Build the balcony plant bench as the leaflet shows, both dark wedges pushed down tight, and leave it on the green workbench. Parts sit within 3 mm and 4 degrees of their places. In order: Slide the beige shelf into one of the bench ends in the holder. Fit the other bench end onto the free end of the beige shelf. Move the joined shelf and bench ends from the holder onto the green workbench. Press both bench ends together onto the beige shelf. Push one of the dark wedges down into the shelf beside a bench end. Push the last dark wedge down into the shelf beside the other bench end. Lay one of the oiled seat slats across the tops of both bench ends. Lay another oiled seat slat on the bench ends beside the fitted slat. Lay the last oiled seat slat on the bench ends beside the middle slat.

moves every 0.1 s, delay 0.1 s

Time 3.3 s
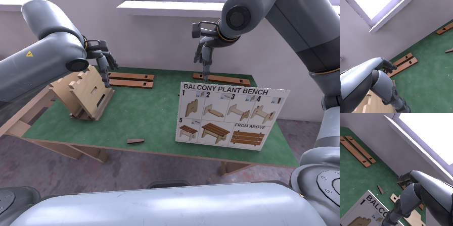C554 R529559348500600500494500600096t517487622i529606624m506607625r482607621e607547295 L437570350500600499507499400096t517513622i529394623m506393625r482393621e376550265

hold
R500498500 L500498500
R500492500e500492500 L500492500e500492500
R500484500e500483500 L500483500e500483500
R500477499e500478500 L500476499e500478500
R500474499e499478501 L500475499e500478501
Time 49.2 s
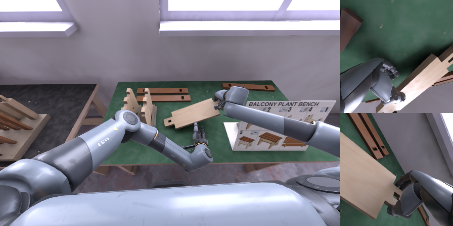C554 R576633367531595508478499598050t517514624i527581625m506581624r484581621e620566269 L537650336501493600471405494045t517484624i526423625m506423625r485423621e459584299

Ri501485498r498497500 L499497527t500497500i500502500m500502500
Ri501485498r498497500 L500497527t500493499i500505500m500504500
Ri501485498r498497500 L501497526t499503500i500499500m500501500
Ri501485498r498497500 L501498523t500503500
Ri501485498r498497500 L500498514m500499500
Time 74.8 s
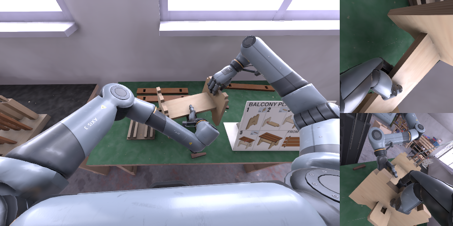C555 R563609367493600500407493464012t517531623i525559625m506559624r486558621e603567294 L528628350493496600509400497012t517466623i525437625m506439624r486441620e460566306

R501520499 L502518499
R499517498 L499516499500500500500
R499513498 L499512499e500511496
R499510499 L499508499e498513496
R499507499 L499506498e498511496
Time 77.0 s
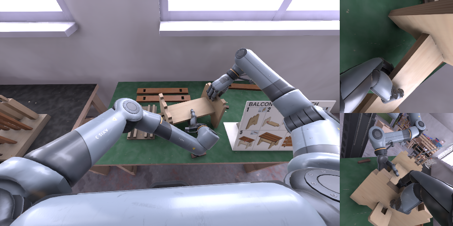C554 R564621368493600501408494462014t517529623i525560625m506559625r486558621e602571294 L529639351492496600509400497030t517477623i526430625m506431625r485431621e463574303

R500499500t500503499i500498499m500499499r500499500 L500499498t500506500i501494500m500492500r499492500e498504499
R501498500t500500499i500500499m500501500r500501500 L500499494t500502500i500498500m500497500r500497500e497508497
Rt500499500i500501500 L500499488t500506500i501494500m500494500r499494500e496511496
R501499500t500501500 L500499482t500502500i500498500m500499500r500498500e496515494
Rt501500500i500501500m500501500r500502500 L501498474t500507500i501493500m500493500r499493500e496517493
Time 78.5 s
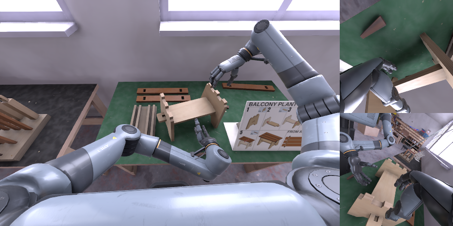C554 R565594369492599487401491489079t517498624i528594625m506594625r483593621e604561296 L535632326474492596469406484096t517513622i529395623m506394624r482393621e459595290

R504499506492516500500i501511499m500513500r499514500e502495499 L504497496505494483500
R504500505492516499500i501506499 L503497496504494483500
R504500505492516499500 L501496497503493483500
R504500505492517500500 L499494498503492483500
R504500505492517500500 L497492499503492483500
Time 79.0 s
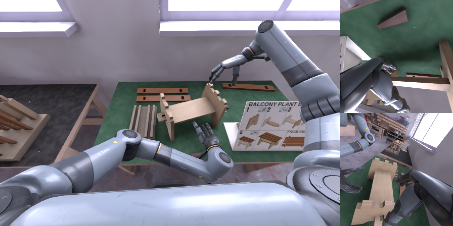C554 R568594372487596475403492521096t516488622i529606623m506607625r482607621e605560295 L536630325459496591444422471096t517513622i529394623m506394624r482393621e459599287

R505500505493516500500 L494490499502492483500
R505501505493516499500 L492489500501492483500
R504500505492516499500 L490488501500491484500
R504500505492516500500 L488487501500490484500
R505501505492516500500 L487485502500490484500
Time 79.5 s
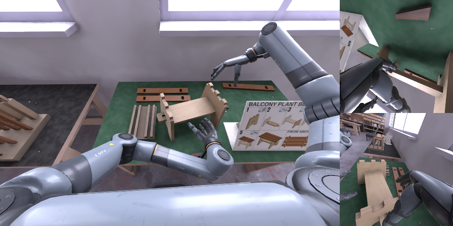C554 R570594375479592466414498550096t516487622i529606623m506607625r482607621e607559293 L531624325445510583429443459096t517513622i529394623m506393624r482393621e455601285

R505501505492516500500 L486485503499491484500
R505500505492516499500 L484484503499490484500
R504500505492516499500 L483484503498490484500
R504501504493516500500 L483484503498490485500
R504503504493516500500 L483483503499490485500
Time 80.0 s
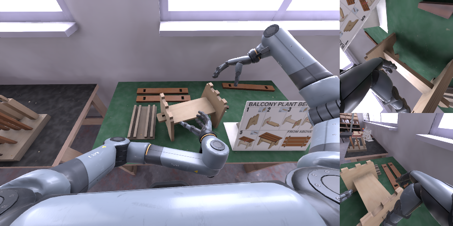C554 R572594377468586461433509574096t516487622i529606624m506607625r482607621e609559291 L522617326436530571423465447096t517513622i529394623m506393624r482393621e449604283

R505507504492516499500e505497495 L484484503499490485500e490503497
R505513504492516499500e504499495 L484484503499490484500
R504519504492516500500e504501493 L483484503499490484500
R503527503492516500500e503506494 L483484503498490484500
R502537502493515500500 L483484503498490485500
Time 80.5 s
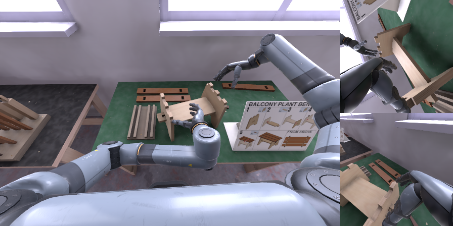C554 R574603379456580459458522588096t516487622i529606624m506607625r482607621e611559289 L513608327437552558427486433096t517513622i529394623m506393624r482393621e443607280

R502546501494514500500 L482484503499490485500
R502550500494512499500 L482484504499490485500e490501498
R501548498495510499500 L482484504498490484500e491500498
R499542494497507500500 L482483504498490484500
R500534491499504500500 L482484502499491484500
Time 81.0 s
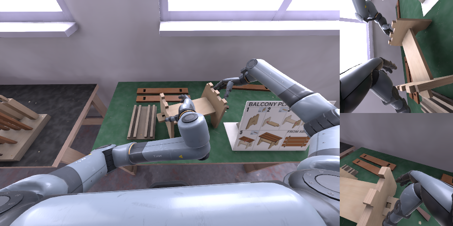C554 R575627378449576461476531592096t516487622i529606624m506607625r482607621e610568286 L504600328446571544440504420096t517513622i529394623m506393624r482393621e439609276

R500529488 L482484502499490485500
R500525487 L482485503499490485500
R500515492 L483489504498490484500
L483492504498490484500
L484495504498490485500
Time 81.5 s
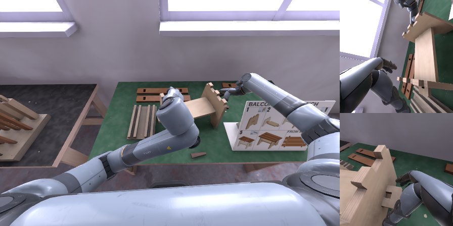C554 R575638374448576461478531592096t516487622i529606624m506607625r482607621e610572284 L495594330462586533459517410096t517513622i529394623m506393624r482393621e439613270

L485498504498490485500
L487502504498490485500
L487505505498490484500
L488509506498490485500
L488513506498489485500e497507481
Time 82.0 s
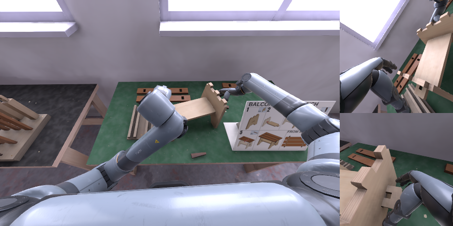C554 R575638374448576461478531592096t516487622i529606624m506607625r482607621e610572284 L488596332484596524482522404096t517513622i529394623m506393624r482393621e439617261

L489516506498489485500e487505485
L490519506498490485500e480502488
L491522506497490485500e485503483
L491523506497490485500e493505477
L492523506497489485500e493504477
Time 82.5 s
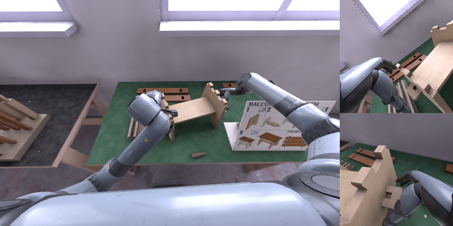C554 R575637374448576461478531592096t516487622i529606624m506607625r482607621e611572284 L484607335508598518508518402096t517513622i529394623m506393624r482393621e433619251

L492523506498489485500e489502480
L491524506498489484500e492503478
L491523506497491485500e499504478
L495514503498494491500
hold
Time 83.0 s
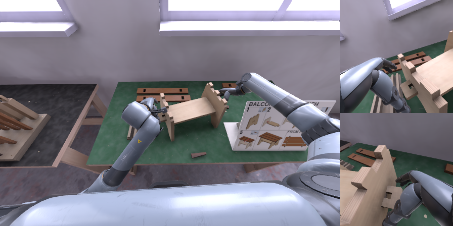C554 R575637374448576461478531592096t516487622i529606624m506607625r482607621e611572284 L481618338529594517528509404096t517513622i529394623m506393624r482393621e431621241

hold
hold
hold
hold
L496511503499496494500
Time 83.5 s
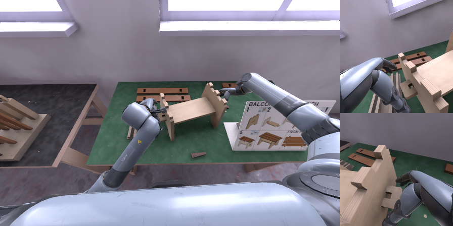C554 R575637374448576461478531592096t516487622i529606624m506607625r482607621e611572284 L481618338529594517529509405096t517513622i529394623m506393624r482393621e431621241

L494522505498492488500
L495529505498491487500e500501480
L498532505499493490500e496499485
L502533504499496495500e498499489
L505529503
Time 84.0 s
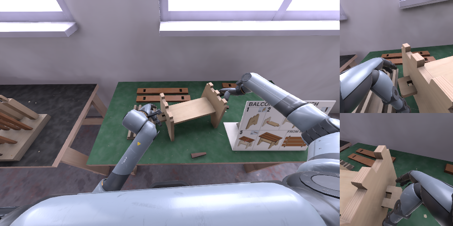C554 R575637374448577461478531592096t516487622i529606624m506607625r482607621e611572284 L480633341543588519541500409096t517513622i529394623m506393624r482393621e432621233

L505518501
L502506500
hold
hold
hold
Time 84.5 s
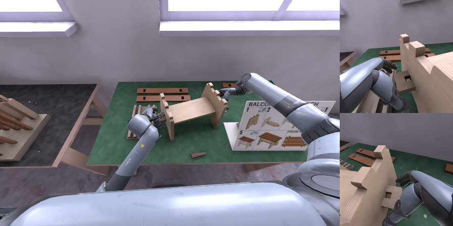C554 R575638374448576461478531592096t516487622i529606624m506607625r482607621e611572284 L481637341543588519541500409096t517513622i529394623m506393624r482393621e432621232

hold
hold
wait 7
R496506497499501500500 L507506503500500499500
R492512495499502499500 L514511506499500498500e499500510
R491510495 L515509506e495500514
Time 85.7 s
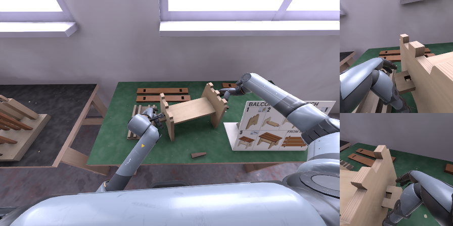C554 R574639373448576461479532592096t516487622i529606624m506607625r482607621e611573283 L483639342544588519541499409096t517513622i529394623m506393624r482393621e433621234

R492503497500501500500 L511503505e495499512
R492500497 L508500503
R492499497 L507499502
L507500501
Rt503499500 L507500501
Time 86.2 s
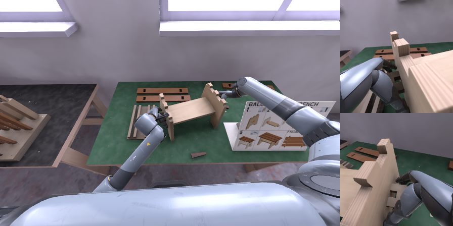C554 R571641372448577462480532593096t514488622i529606623m506607625r482607621e611573282 L488640344544588518541498409096t515513622i529393623m506393624r482393621e432621238

R499501500t505499500 L506500501
R503501501 Lt504500500
R510499504t506499500 L501500499i500501500
R515496507 L495500497t505500500
R512485511 L485500495
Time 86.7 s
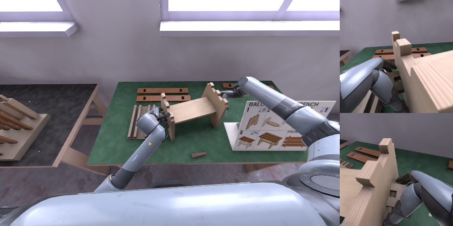C554 R574641373448576462480532592096t518487622i529606623m506607625r482607621e610573283 L488640344545588518541498409096t517513622i529394623m506393624r482393621e432621237

R505474513t499500500e498489511 L479497493t501500500
R501470513t498500500e499486510 L478486493t499500500
R500476511 L481476494t498500500
R500487506 L487473496
Rt499501500 L492475497
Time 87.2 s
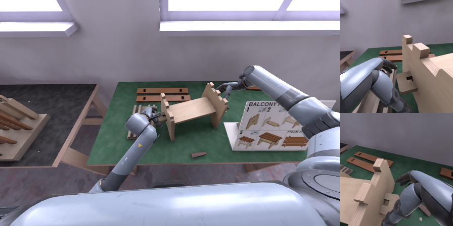C554 R576629380448577462480532592096t518486622i529606623m506607625r482607621e610568287 L479633341545587518541498409096t518513622i529394623m506393624r482393621e427620234

L496484499
Le496499504
hold
hold
hold
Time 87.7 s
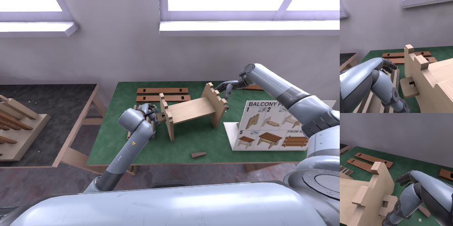C554 R576628380448576462480532592096t517487622i529606623m506607625r482607621e610568287 L477628340545588518541498409096t517513622i529394623m506393624r482393621e426620235

hold
hold
hold
hold
hold
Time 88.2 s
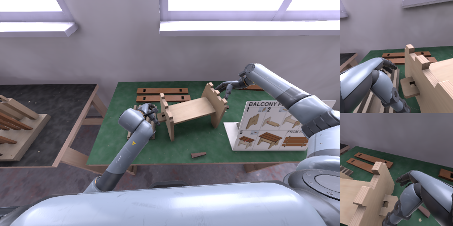C554 R576628380448576462480532592096t517487622i529606623m506607625r482607621e609568287 L477628340545588518541498409096t517513622i529394623m506393624r482393621e426620235

hold
hold
hold
hold
hold
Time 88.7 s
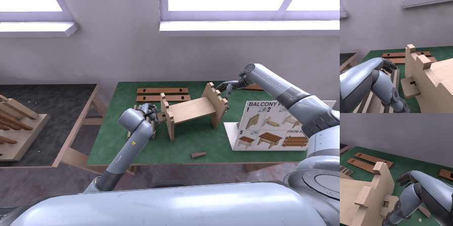C554 R576628380448576462480532592096t517487622i529606623m506607625r482607621e609568287 L477628340545588518541498409096t517513622i529394623m506393624r482393621e426620235

hold
hold
hold
R499507491 L511507503
R497514482 L521514507
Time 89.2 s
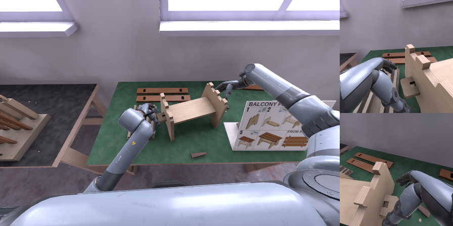C554 R576629379448576462480532592096t517487622i529606623m506607625r482607621e610568286 L478628340545588518541498409096t517513622i529394623m506393624r482393621e427620236

R493512483 L523512507
R490505489 L520506505
R489502494500499500500 L514502504
R491501497 L508501503
R492500498 L506501503
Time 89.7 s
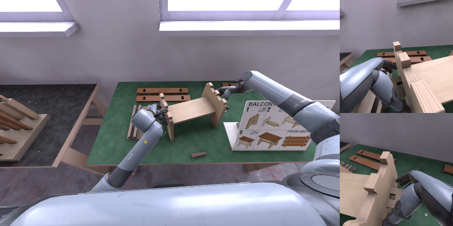C554 R572633373448577462479532592096t517487622i529606623m506607625r482607621e613569282 L488633343545588518541498409096t517513622i529394623m506393624r482393621e432621240

R493500497 L507500502
Li500502502
Rt503500500 L505500501500501500500t503499501
R499500500t504500500 L501500500t504499501i500502501
R503500502t505500500 L496500498t505499501i500499500
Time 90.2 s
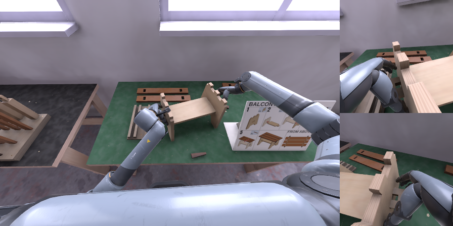C554 R571633372449577462480533592096t514487621i529607623m506607625r482607621e613568282 L488633344544588518542498409096t514514621i529395624m506393624r482393621e433621241

R510499504 L487500495
R516496506 L480497493t503499500
R513484511t499500501 L479487493t499500500
R506474514 L481475494e489497500
R501472514 L486472495e492497505
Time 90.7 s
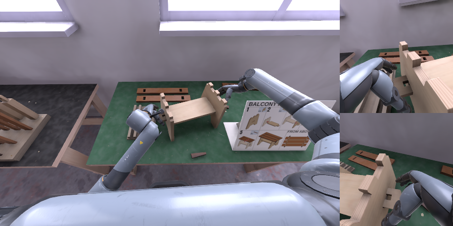C554 R576628376448576462479532592096t518487622i529606623m506607625r482607621e611567285 L480629341545588518541498409096t518513622i529394623m506393624r482393621e427620237

R500477511t499500500 L491475497e496499507
R501487506 L496485499
hold
R500499500 L500499500
hold
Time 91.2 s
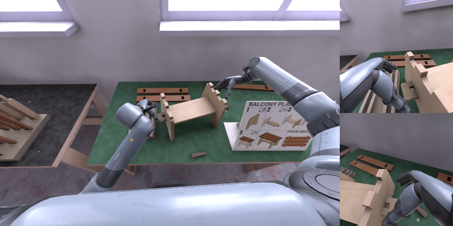C554 R577621380448576461479532592096t517487622i529606623m506607625r482607621e610565287 L477620340544588518541498409096t517513622i529394623m506393624r482393621e426620239

hold
hold
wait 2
R500501500 L501500500
hold
hold
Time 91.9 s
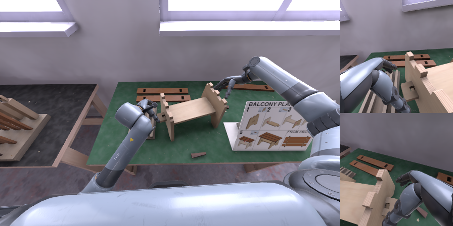C554 R576621380448576462479532592096t517487622i529606623m506607625r482607621e610565287 L477620340544588518541498409096t517513622i529394623m506393624r482393621e427620239

hold
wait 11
R494484500503501496500 L489491507499502503500
R488467500506501491500 L477482516499505507500
R483457500509501488500 L469476521499507509500
R480453500509501487500e510472491 L465474523498507510500
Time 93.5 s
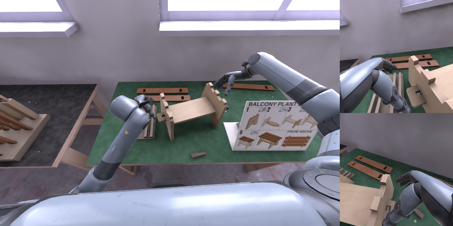C554 R572609380457585469484527595096t517487622i529606623m506607625r482607621e614559284 L469614346538592514535500406096t517513622i529394623m506393624r482393621e422618248

R480450500509501487500 L464472524498507510500
R481451499509501487500 L465472525498507510500
R481451499510501487500 L465472524498507510500
R481451500510501487500 L465472524498507511500
R480453500509501487500 L465472524498507511500
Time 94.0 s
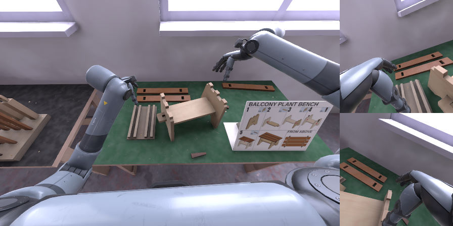C554 R563583381479597487491512599096t517487622i529606623m506607625r482607621e616547283 L449600358521598506522501402096t517513622i529394623m506393624r482393621e413608267

R479459500509501487500 L464473525498507510500
R480486500508500488500 L465474524498507510500
R482513501507500490500 L468474522499507509500
R488529501505500493500 L473478519499505508500
R493529500503500496500 L480484514499504506500
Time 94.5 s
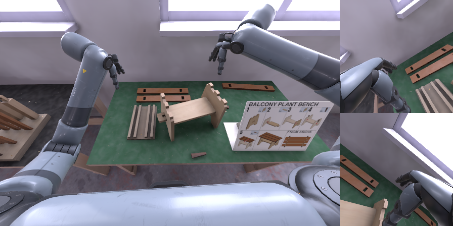C554 R554579382499600501493499600096t517487622i529606623m506607625r482607621e614547287 L431587370504600500509500400096t517513622i529394623m506393624r482393621e407594280

R497518500 L489491507500502504500
R498506499
hold
R500500499
hold
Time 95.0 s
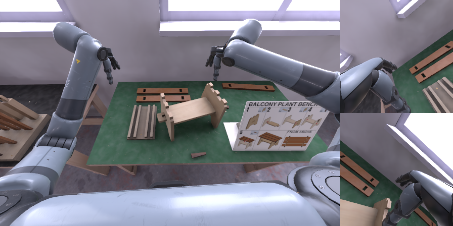C554 R553584382500600502493498600096t517487622i529606623m506607625r482607621e613549287 L428584372500600500507500400096t517513622i529394623m506393624r482393621e405591282

hold
hold
L501501500
hold
L500500500
hold
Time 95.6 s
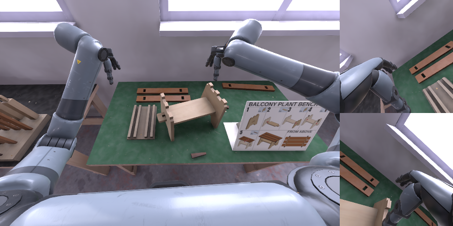C554 R553584382500600502493498600096t517487622i529606623m506607625r482607621e613549287 L428585372500600500507500400096t517513622i529394623m506393624r482393621e405591281

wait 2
Lm500503501r500501500
Lm500522498r501516501
Lm500550481r504545492
Li500501500m500555457r505561465
Lm500533458r503545449
Lm500511476r501518458
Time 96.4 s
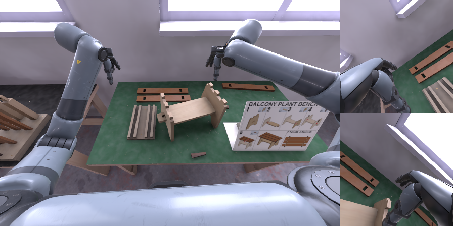C554 R553584382500600502493498600096t517487622i529606623m506607625r482607621e613549287 L428585372500600500507500400073t517513622i529395624m506451593r487452599e405591281

L500500500m500503493
Lm500501495r500500493
Lr500500498
Le495497499
Le483488496
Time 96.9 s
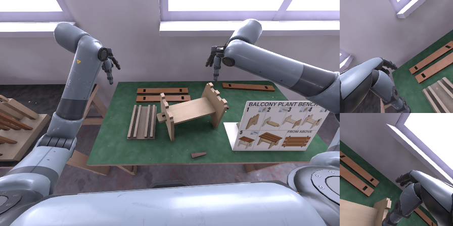C554 R553584382500600502493498600096t517487622i529606623m506607625r482607621e613549287 L428585372501600500507500400071t517513622i529395623m506456575r487460567e404591281

L500499500e473479493
Le469473492
Re500497500 Le471470492
L500499500e473467491
Le476466491
